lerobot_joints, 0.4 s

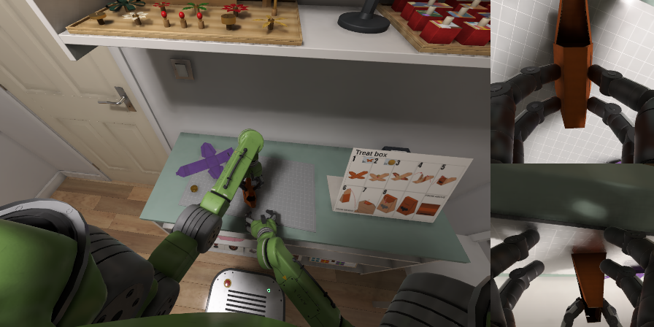R joints -48 -37 21 111 134 71 111, 376 -9 832, 66 17 -73, -24 97 0, 60, tips 18 -38 146, 18 38 147, -18 37 146, -18 -38 147. L joints -18 -4 64 43 56 -137 -3, 490 47 890, -10 -3 -99, -28 96 0, 23, tips 18 21 146, 18 -18 146, -18 -18 145, -18 23 146. Torso joints 745. Base. Camera 105 10 1582, 58 9 -81, 15 -99 0
{"right_j1.pos": -48.5, "right_j2.pos": -36.7, "right_j3.pos": 20.8, "right_j4.pos": 111.0, "right_j5.pos": 134.3, "right_j6.pos": 70.8, "right_j7.pos": 110.9, "right_grip.pos": 48, "right_thumb_x.pos": 18.1, "right_thumb_y.pos": -38.3, "right_thumb_z.pos": 146.3, "right_index_x.pos": 18.4, "right_index_y.pos": 37.8, "right_index_z.pos": 146.6, "right_middle_x.pos": -18.4, "right_middle_y.pos": 37.0, "right_middle_z.pos": 146.2, "right_ring_x.pos": -18.4, "right_ring_y.pos": -38.4, "right_ring_z.pos": 146.8, "left_j1.pos": -18.3, "left_j2.pos": -4.0, "left_j3.pos": 63.6, "left_j4.pos": 43.1, "left_j5.pos": 55.5, "left_j6.pos": -137.4, "left_j7.pos": -2.7, "left_grip.pos": 18, "left_thumb_x.pos": 18.3, "left_thumb_y.pos": 20.9, "left_thumb_z.pos": 146.1, "left_index_x.pos": 18.4, "left_index_y.pos": -17.8, "left_index_z.pos": 145.6, "left_middle_x.pos": -18.4, "left_middle_y.pos": -18.0, "left_middle_z.pos": 145.3, "left_ring_x.pos": -18.4, "left_ring_y.pos": 22.9, "left_ring_z.pos": 145.8, "t1.pos": 744.9, "forward.pos": 0.0, "left.pos": 0.0, "turn_left.pos": 0.0}

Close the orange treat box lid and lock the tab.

{"right_j1.pos": -42.3, "right_j2.pos": -34.5, "right_j3.pos": 21.8, "right_j4.pos": 109.5, "right_j5.pos": 138.7, "right_j6.pos": 69.7, "right_j7.pos": 104.2, "right_grip.pos": 48, "right_thumb_x.pos": 18.5, "right_thumb_y.pos": -38.2, "right_thumb_z.pos": 146.3, "right_index_x.pos": 18.4, "right_index_y.pos": 37.3, "right_index_z.pos": 146.6, "right_middle_x.pos": -18.4, "right_middle_y.pos": 37.7, "right_middle_z.pos": 146.2, "right_ring_x.pos": -18.4, "right_ring_y.pos": -38.4, "right_ring_z.pos": 146.9, "left_j1.pos": -18.3, "left_j2.pos": -4.0, "left_j3.pos": 63.6, "left_j4.pos": 43.1, "left_j5.pos": 55.5, "left_j6.pos": -137.4, "left_j7.pos": -2.7, "left_grip.pos": 7, "left_thumb_x.pos": 18.3, "left_thumb_y.pos": 17.6, "left_thumb_z.pos": 144.9, "left_index_x.pos": 18.4, "left_index_y.pos": -13.0, "left_index_z.pos": 144.3, "left_middle_x.pos": -18.4, "left_middle_y.pos": -12.7, "left_middle_z.pos": 143.5, "left_ring_x.pos": -18.4, "left_ring_y.pos": 18.1, "left_ring_z.pos": 144.7, "t1.pos": 744.9, "forward.pos": 0.0, "left.pos": -0.1, "turn_left.pos": 0.0}
